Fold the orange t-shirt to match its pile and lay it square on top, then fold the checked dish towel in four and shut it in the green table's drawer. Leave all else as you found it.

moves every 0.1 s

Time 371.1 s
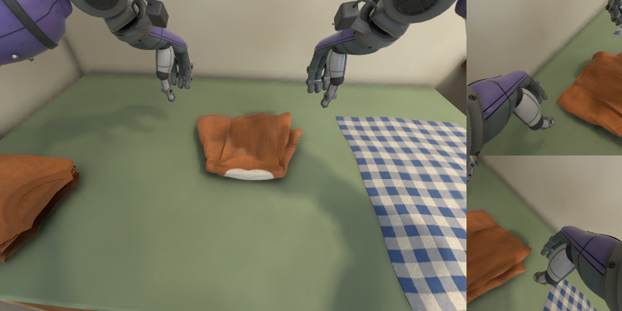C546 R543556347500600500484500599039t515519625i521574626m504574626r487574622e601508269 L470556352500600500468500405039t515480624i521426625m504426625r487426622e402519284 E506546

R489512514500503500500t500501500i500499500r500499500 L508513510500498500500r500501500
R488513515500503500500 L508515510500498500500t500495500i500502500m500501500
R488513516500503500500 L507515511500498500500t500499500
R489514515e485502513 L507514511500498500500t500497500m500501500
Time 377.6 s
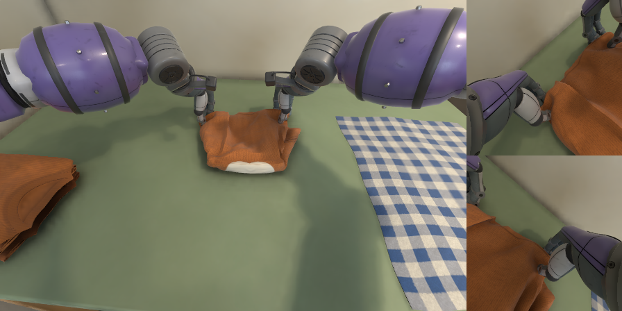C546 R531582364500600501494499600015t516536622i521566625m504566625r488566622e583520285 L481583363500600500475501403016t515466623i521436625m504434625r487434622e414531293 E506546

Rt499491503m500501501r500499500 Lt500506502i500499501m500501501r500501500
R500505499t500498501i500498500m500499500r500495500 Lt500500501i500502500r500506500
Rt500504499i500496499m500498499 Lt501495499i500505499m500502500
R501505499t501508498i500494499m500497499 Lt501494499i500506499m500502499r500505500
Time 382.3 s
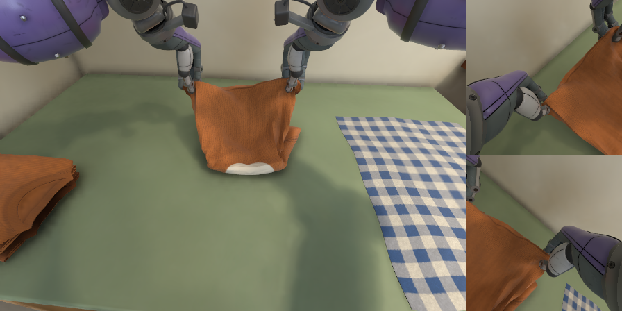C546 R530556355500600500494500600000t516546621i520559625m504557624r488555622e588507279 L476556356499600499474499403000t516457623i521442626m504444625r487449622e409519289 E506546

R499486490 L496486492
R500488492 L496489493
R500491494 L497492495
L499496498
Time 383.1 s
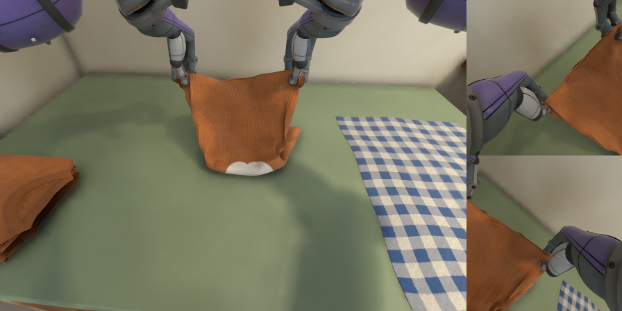C546 R530550351500600500494500600000t516546621i520559625m504557624r488555622e589504277 L474551353499600499474499403000t516457623i521442626m504444625r487449622e407517288 E506546

hold
R500500500
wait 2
B498500500
B488500501
B473500501
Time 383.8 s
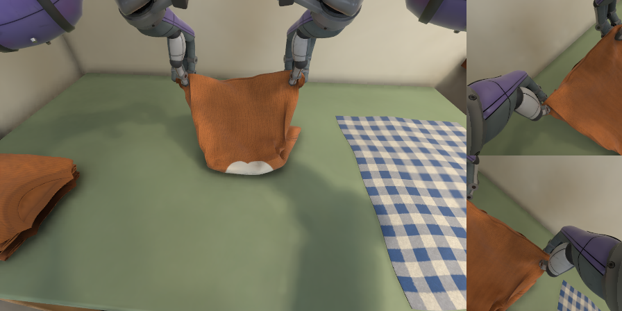C547 R530551351500600499494501600000t516546621i520559625m504557624r488555622e589504276 L474551353499600499474499403000t516457623i521442626m504444625r487449622e407517287 E506546

B457500502
B446499502
B441499502
B442499502
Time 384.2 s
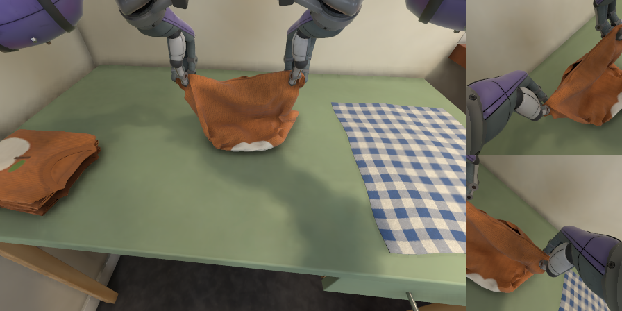C546 R530550351500600500494500600000t516546621i520559625m504557624r488555622e589504278 L475551353499600499474499403000t516457623i521442626m504444625r487449622e407517288 E506546

B448500502
B459500502
B474500501
hold
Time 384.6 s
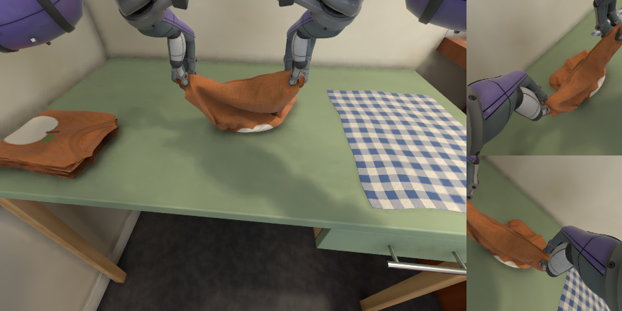C546 R530550351500600500494500600000t516546621i520559625m504557624r488555622e589505278 L475551353499600500474500403000t516457623i521442626m504444625r487449622e407517289 E506546

hold
hold
hold
hold
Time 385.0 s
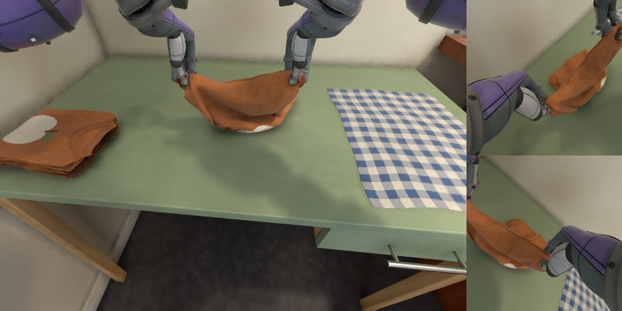C546 R530550351500600499494501600000t516546621i520559625m504557624r488555622e589504277 L474551353499600499474499403000t516457623i521442626m504444625r487449622e407517288 E506546

hold
hold
hold
hold
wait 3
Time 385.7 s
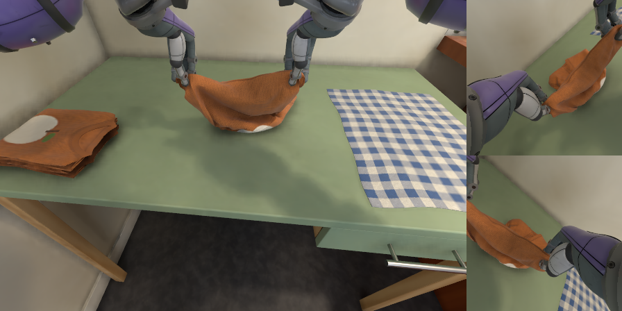C546 R530550351500600500494500600000t516546621i520559625m504557624r488555622e589504277 L475551353499600499474499403000t516457623i521442626m504444625r487449622e407517288 E506546

R500500496 L500500497
R500501492 L499501493
R500502487 L498502490
R500503484 L498503487
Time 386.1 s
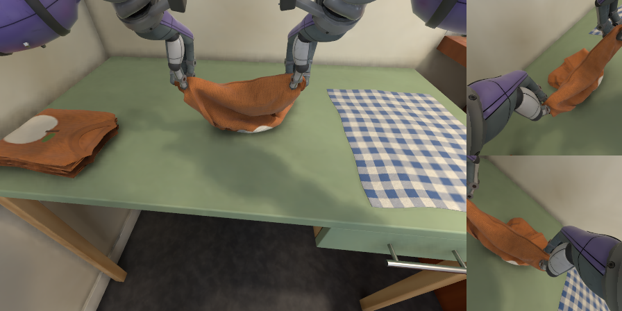C546 R530551347500600500494500600000t516546621i520559625m504557624r488555622e591504276 L474552350499600499474499403000t516457623i521442626m504444625r487449622e405517287 E506546

R500504480500501500500 L498505484
R500505479 L498506482
R500506478 L497507482
R500507479 L498507483500501499500
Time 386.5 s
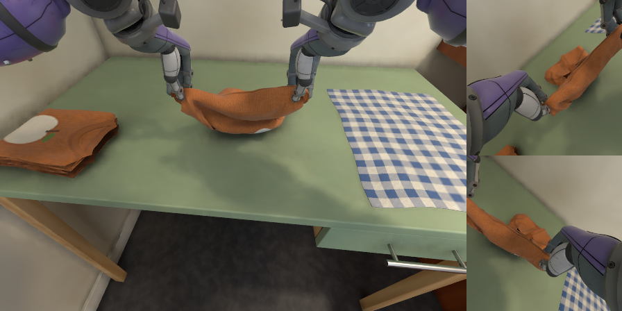C546 R530553339500600500495500600000t516546621i520559625m504557624r488555622e595505273 L473554343499600500474499403000t516457623i521442626m504444625r487449622e402519284 E506546

R500508480e509499492 L497508484
R499509480e507498493 L497509483
R498509480 L497509483
R498510481 L497510483
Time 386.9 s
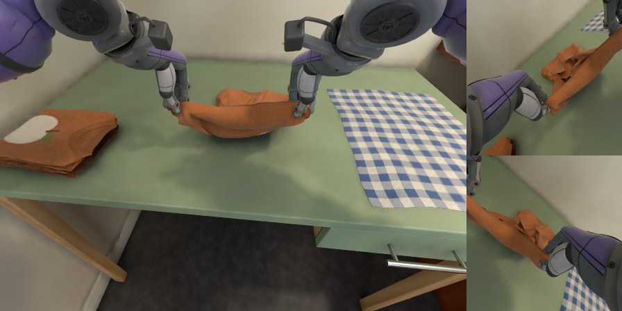C546 R529557330500600500495500600000t516546621i520559625m504557624r488555622e598505271 L472557336500600500474500404000t516457623i521442626m504444625r487449622e398520281 E506546

R498512482 L497511483
R498513482 L497513483
R498514483 L497514484e492501492
R499515483 L496515485e493501492
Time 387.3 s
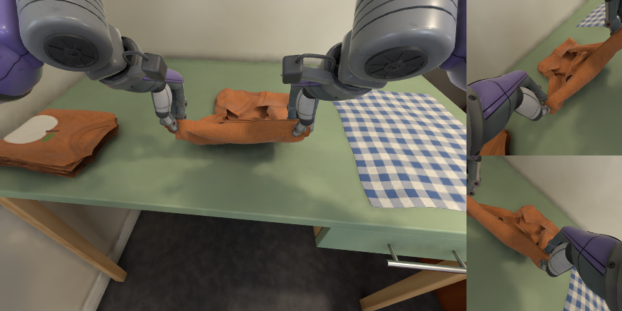C546 R529561324500600500495500600000t516546621i520559625m504557624r488555622e600507269 L471562330500600500473500404000t516457623i521442626m504444625r487449622e394522278 E506546

R499516483 L496515485e492506492
R498516484 L497516485e493508493
R498516485 L497516486
R498516485 L497516487
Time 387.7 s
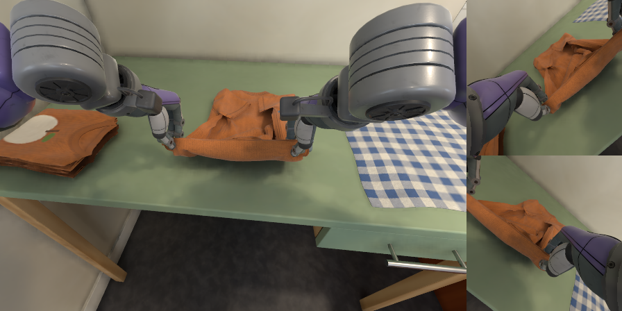C546 R528569316500600500495500600000t516546621i520559625m504557624r488555622e601509269 L470569323500600500473500404000t516457623i521442626m504444625r487449622e391524275 E506546

R499517485 L497516488
R499516486e500505501 L498516489
R499516487e501505501 L498515491
R498514489e500505502 L499514492
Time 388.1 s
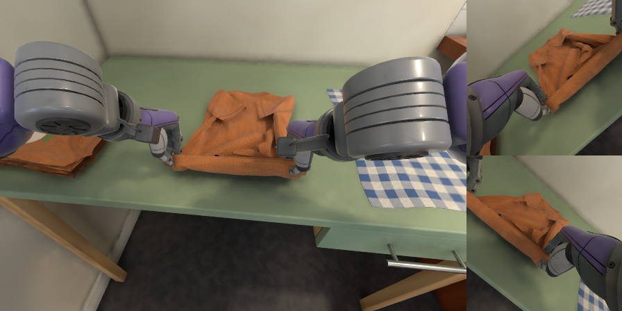C546 R528575311500600500495500600000t516546621i520559625m504557624r488555622e602512269 L469575319500600500474500404000t516457623i521442626m504444625r487449622e389527272 E506546

R499512492 L499511494
R499509494 L500509495
R500504497
L500502499
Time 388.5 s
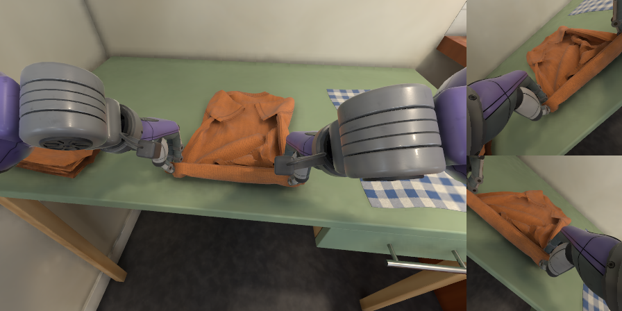C546 R527578309500600500495500600000t516546621i520559625m504557624r488555622e602514270 L469579317500600500473500404000t516457623i521442626m504444625r487449622e389529272 E506546

hold
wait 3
R500501500
Rt502513495i500488496
R500501499t501509497i500490497m500497499
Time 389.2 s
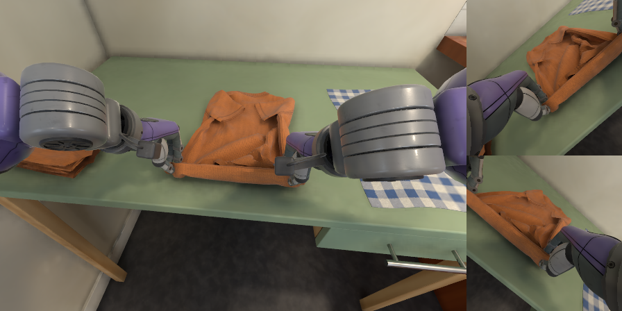C546 R527579309500600500495500600000t516546621i520559625m504557624r488555622e602514270 L469579317500600500473500404000t516457623i521442626m504444625r487449622e389529272 E506546

R500501499t501507497i500491497m500498499
R500501499t500503499i500493498m500499500r500501500
R500501499t500494501i501498499m500501500r500504500
R500501499501499500500t499486503i501504500m500505501r500508500
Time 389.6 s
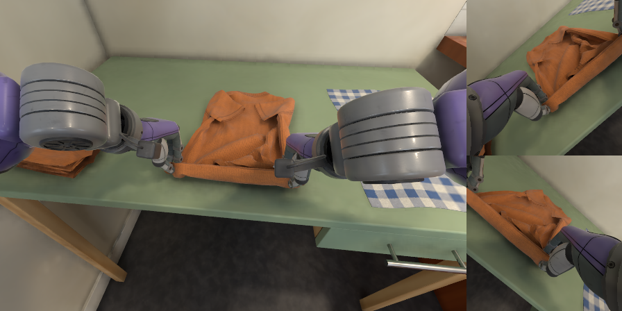C546 R527579308500600500495500600000t516543622i521558625m504558624r488557622e602514270 L469579317500600500473500404000t516457623i521442626m504444625r487449622e389529272 E506546

Ri500502500m500503501r500505500
R500501500500499501500t499487502i500507501m500507501r500507500
R500500500500499501500t500495500i500503500m500503500r500503500
R500500500500498500500t500494500i500506500m500506500r500507500
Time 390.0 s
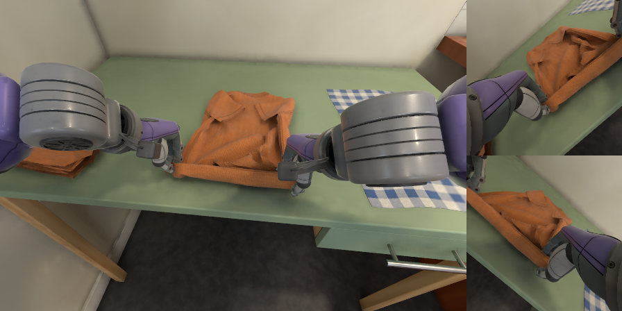C546 R527579308499600500493499600019t515529624i521564625m504564625r488564622e603515269 L469579317500600500473500404000t516457623i521442626m504444625r487449622e389529272 E506546

R500499500500497500500t500499500i500502500m500501500r500502500
R501495500500496500500t500494500i500506500m500506500r500506500
R503491500500493500500t500498500i500502500m500502500r500502500
R504488501500490500500t500493500i500507500m500507500r500507500
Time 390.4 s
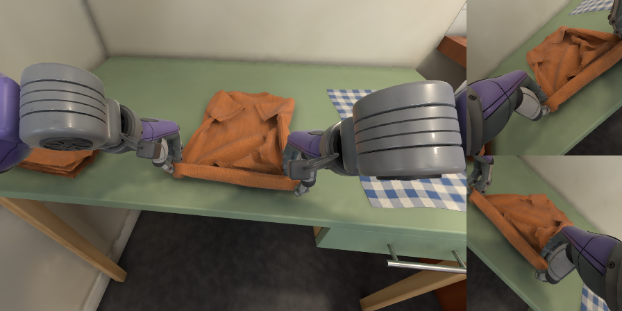C546 R528577308500600500485500599029t515525624i521569625m504569625r487570622e604514267 L469579317500600500473500404000t516457623i521442626m504444625r487449622e389529272 E506546

R504486501500488500500t500498500i500502500m500502500r500502500
R505485501500487500500t500493500i500506500m500507500r500506500
R505485501500487500500
R506487502500487500500e509495485
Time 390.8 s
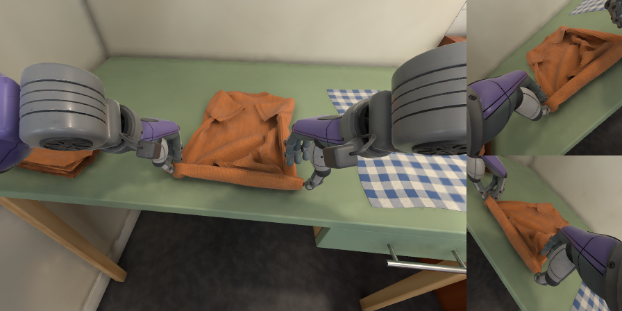C546 R530571309500600500467500595042t515518624i521575625m504576625r487576622e609513261 L469579317500600500473500404000t516457623i521442626m504444625r487449622e389529272 E506546

R505490502500487500500m500501500e508497487
R506491503500487500500e508497487
R506491505500487500500
R507491506500487500500
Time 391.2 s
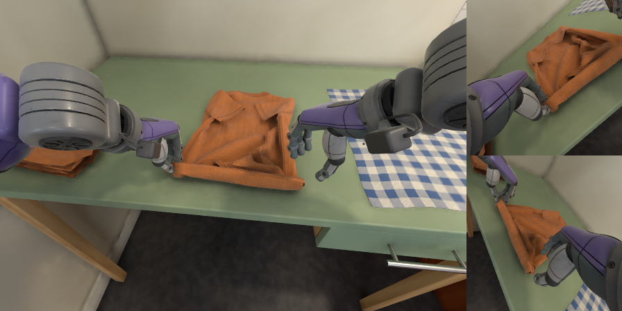C546 R532567310500600500452500588044t515517624i521576625m504577625r487577622e612511256 L469579317500600500473500404000t516457623i521442626m504444625r487449622e389529272 E506546

R507492506500486500500
R508492507500485500500
R508493508500485500500
R507494508500486500500
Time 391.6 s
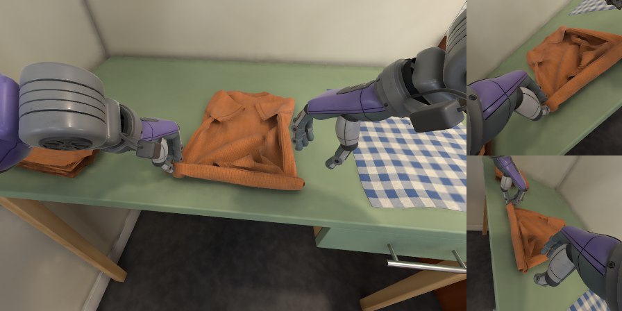C546 R535564313500600500433500575044t515517624i521576625m504577625r487577622e614512253 L469579317500600500473500404000t516457623i521442626m504444625r487449622e389529272 E506546

R506495507500488500500
R505496506500490500500
R504498504500493500500
R503499503500496500500
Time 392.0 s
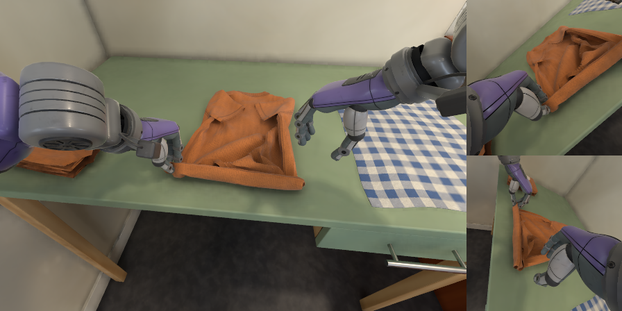C546 R537562315499600500424499565044t515517624i521576625m504577625r487577622e614514253 L469579317500600500473500404000t516457623i521442626m504444625r487449622e389529272 E506546

R501500501
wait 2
Lt502482492i499515494
Lt501491497i499510497m500503499r500498500
Lt499504501i499501499m500498500r500493500
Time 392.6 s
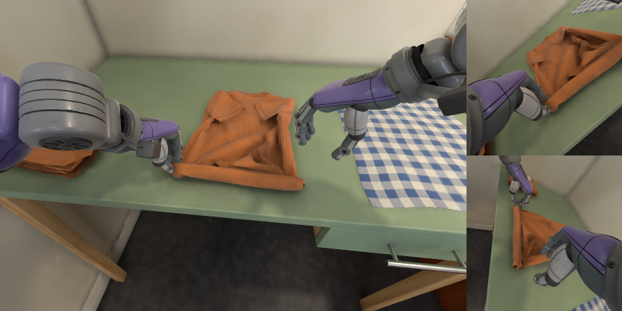C546 R537562316499600500424499565044t515517624i521576625m504577625r487577622e614514254 L469579317500600500473500404000t516457623i521443626m504444625r487448622e389529272 E506546

L500500500501500500500t499508501i499499499m500497500r500492500
Lt499511501i500496499m500495500r500492500
Lt500511501i500494500m500494501r500494500
Lt500506500r500496500
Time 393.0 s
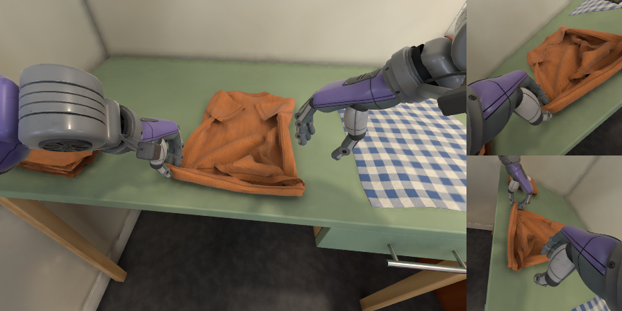C546 R537562316499600500424499565044t515517624i521576625m504577625r487577622e614514254 L469579317500600500473501404014t515468624i521439625m504439625r487439622e389529272 E506546

L499499500500500501500t500505500i500495500m500495500r500494500
Li500496500m500496500
L500497500t500505500i500494500m500494500r500494500
L499492501
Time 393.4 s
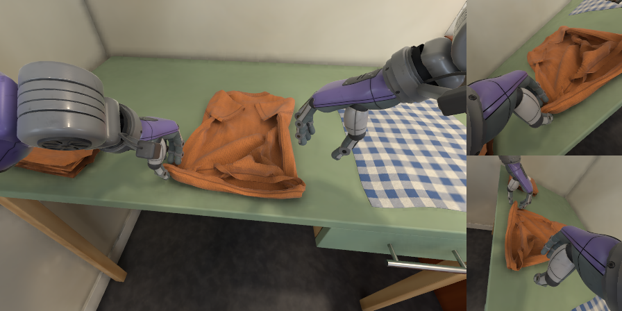C546 R537562316499600500424499565044t515517624i521576625m504577625r487577622e614514254 L468578317499600500473500404028t515474624i521432625m504432625r487431622e389529272 E506546

L498483502t500507500i500493500m500493500r500493500
L497476504t500504500i500496500m500496500r500496500
L497472506t500507500i500493500m500493500r500493500
L499473508t500504500i500497500m500497500r500497500
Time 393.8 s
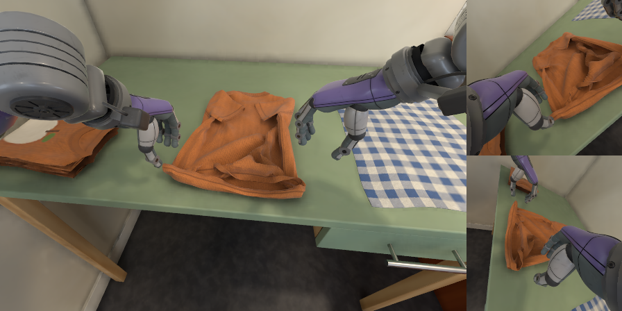C546 R537562316499600500424499565044t515517624i521576625m504577625r487577622e614514254 L467568319499600501473500404042t515481624i521425625m504424626r487424622e389526271 E506546

L500479509t500508500i500493500m500493500r500493500
L502484512500499500500t500504500i500497500m500497500r500497500e504489505
L504488518t500508500i500493500m500493500r500492500e508492509
L507490522t500503500i500497500m500497500r500497500e510494512
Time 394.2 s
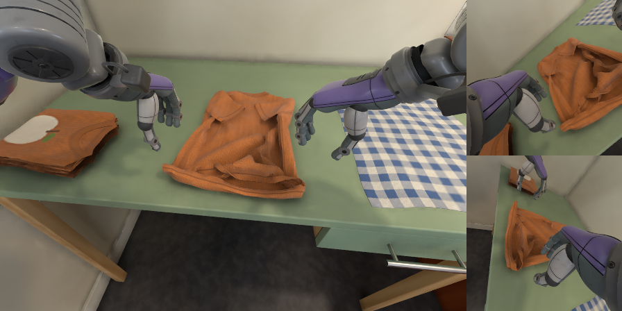C546 R537562316499600500424499565044t515517624i521576625m504577625r487577622e614514254 L468562324500600501474500403053t515487624i521420625m504419626r487419622e391522274 E506546

L508493524500499500500t500507500i500493500m500493500r500493500
L507495523t500503500i500497500m500497500r500497500
L505497518t500506500i500494500m500494500r500494500
L504499512
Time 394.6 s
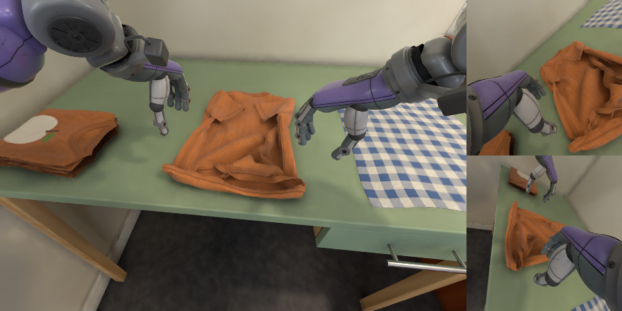C546 R537562316499600500424500565044t515517624i521576625m504577625r487577622e614514254 L471560333500600500475500403065t514493624i521413625m504413626r487413622e396521279 E506546

hold
hold
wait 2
Lt501502501i500498501m500499500
Lt501507500i500492500m500495500r500497500
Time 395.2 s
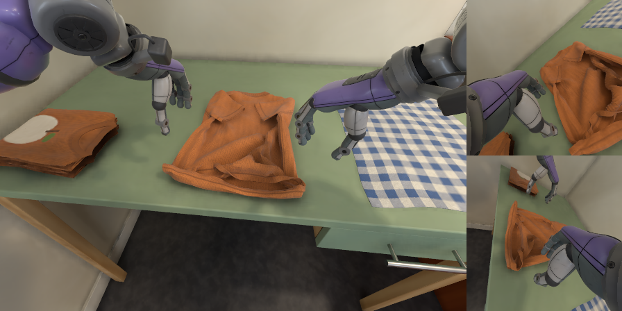C546 R537562316499600500424499565044t515517624i521576625m504577625r487577622e614514254 L471560334500600501475500403073t515497625i521409626m504410626r487410622e396521280 E506546

Lt500512499i500488499m500489500r500492501
Lt500513499i500488499m500486500r500491500
Lt500510499m500489500r500488500
Li500497499r500491499
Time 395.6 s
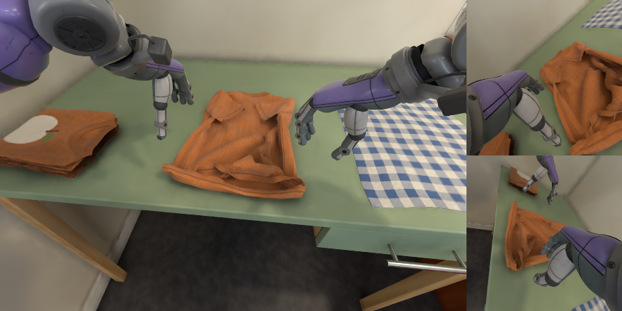C546 R537562316499600500424499565044t515517624i521576625m504577625r487577622e614514254 L471560334500600501475500403096t515511623i521395624m504395626r487397622e396521280 E506546

Li500499500
hold
hold
hold
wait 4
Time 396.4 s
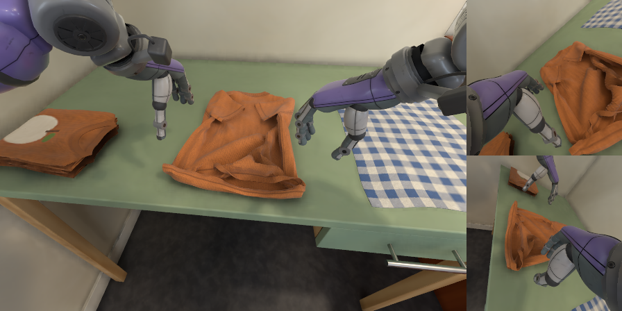C546 R537562316499600500424499565044t515517624i521576625m504577625r487577622e614514254 L471560334500600501475500403096t515512623i521394624m504394626r487394621e396521280 E506546

R501500506500502500500 L501500505t500499500i500501500m500501499r500501500
R501500512500505500500 L503500510t500497501i500503501m500503499r500503500
R501500520500508500500e493493509 L506500516500499500500
R501500525500510500500 L508500519t500496501i500504501m500502500r500503500
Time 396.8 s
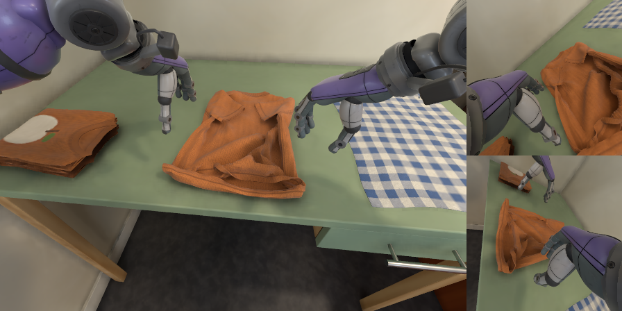C546 R538562322499600500430500571044t515517624i521576625m504577625r487577622e613513256 L473559339500600500476500403096t515510624i521397625m504397625r487397621e398521282 E506546

R501499530500512500500 L509500523t500497501m500503500r500503500
R501500532500513500500 L509500525t500495501i500503500m500504501
R501500533500513500500 L509500526t500495501i500501500m500501500r500503500e516497512
R501500533500513499500 L509501526500499500500t500489502i500504501m500502501r500505500
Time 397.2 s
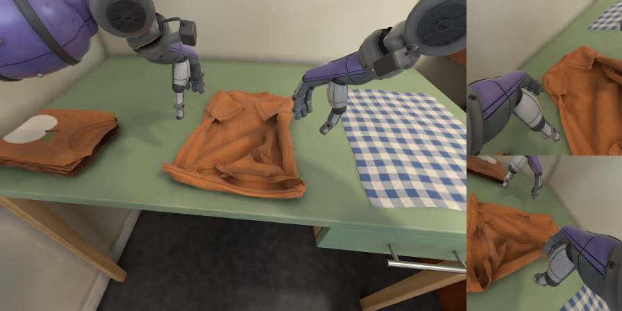C546 R538562335499600499444500583044t515517624i521576625m504577625r487577622e607511263 L476560349499600500476500403088t515504625i521401626m504400625r487400621e405521287 E506546

R501500532501512499500 L508501525t500497500i500504500m500505500
R501500532501512500500 L509501526t500497500i500503500m500502500r500504500
R501500531501511500500e483495516 L508501525t500504499i500498499
R501499531500511500500 L509502525t500499499i500503499m500505499r500505500
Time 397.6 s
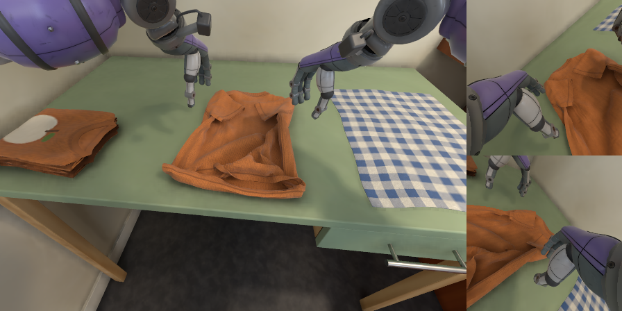C546 R538562348500600500458500591044t515517624i521576625m504577625r487577622e601510270 L480560360499600500477500403083t515501625i521404626m504402625r487405621e412521292 E506546

R501499531500511500500 L508502525m500505500
R501500531500511500500 L508502525t500497500i500505500m500505500r500506500
R501500530501510499500 L507502524t499495500i500505500m500505500
R500500530501510499500 L507502524i500506500m500505500r500505500
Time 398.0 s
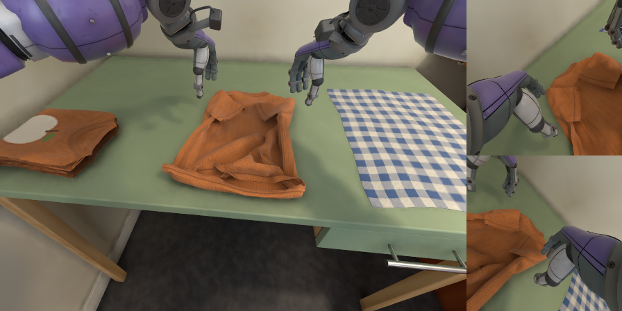C546 R539562360500600499472501596044t515517624i521576625m504577625r487577622e592509277 L483561370500600500477500403071t515496625i521411625m504410625r487412621e420522296 E506546

R500500530501509500500e477500516 L507503524t500496500i500505500m500505500e521499508
R500501530501509500500 L507503524t500496500i500506500m500505500r500505500
R501503529501509500500 L507504524t500496500m500505500
R500506529500509500500 L507507524500499499500t500496500i500505500m500505500r500505500
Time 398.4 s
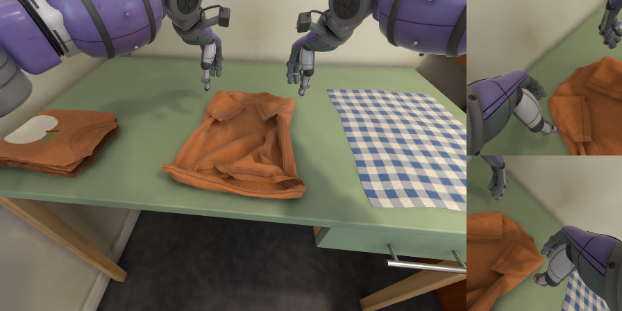C546 R539563373500600500485500599044t515517624i521576625m504577625r487577622e582511283 L486563380500600500477499403060t515492625i521418625m504416625r487417621e430522299 E506546

R500511528500508500500 L506511523t500496500m500505500
R500516527501507500500 L506514522t500496500i500504500m500505500r500504500
R500519525501506499500 L506516521t500496500m500504500
R500519522501506499500 L505516519t500496500i500503500m500503500r500503500
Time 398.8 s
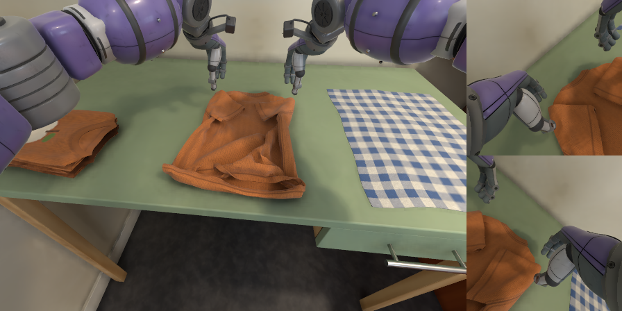C546 R539568382500600499494501600044t515517624i521576625m504577625r487577622e571517289 L488568388500600499478499403051t515487625i521422625m504422625r487421621e441525302 E506546

R499516517 L503512514t500496500
R500511512501503500500 L502509510t500496500i500503500m500501500
R500505507 L501504505t501488498i500507499m500504499
L501502502t500498500i500501500m500501500
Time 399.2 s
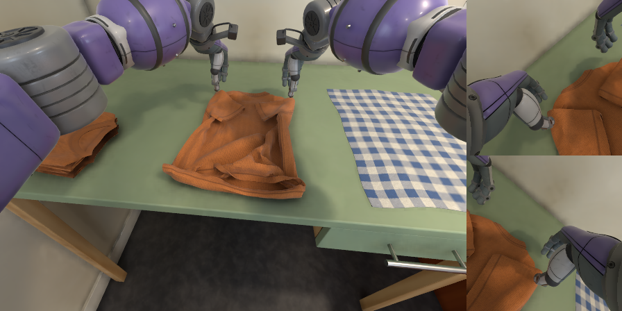C546 R539573388500600500499500600044t515517624i521576625m504577625r487577622e563522292 L489572392500600499478500403037t515478624i521428625m504425625r487423621e448528303 E506546

R500500500500500500500 Lt500502500i500498500m500499500
hold
hold
R500502500 L500502500
R500504500499500500500 L500505500499500501500
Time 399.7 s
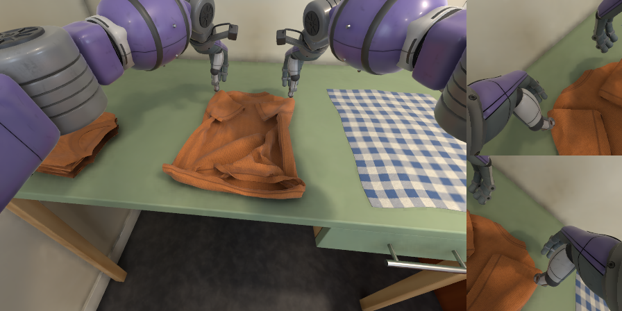C546 R539573388500600500498500600044t515517624i521576625m504577625r487577622e563522292 L489572392500600500478500403043t515482624i521424625m504423625r487423621e448528303 E506546

R500507500498500500500 L501509500
R499509501498500500500 L502511500498501501500
R499510500498500500500 L501512500498501501500
R500510500497500500500 L501512500498500501500
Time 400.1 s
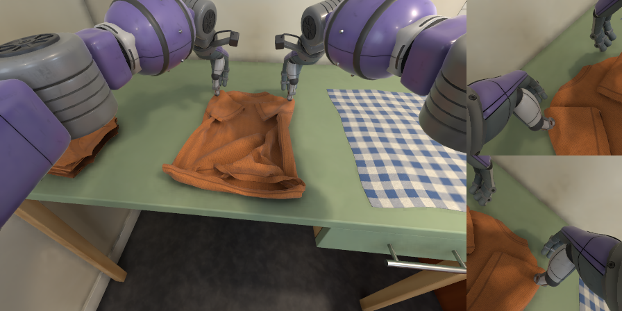C546 R538577388500600497499503600044t515517624i521576625m504577625r487577622e560524293 L489576392499600497477497403044t515482624i521424625m504423625r487423621e451529303 E506546

R500508500 L502510500498500500500
R499506500 L501507500
R500503500499500499500 L500504500
hold
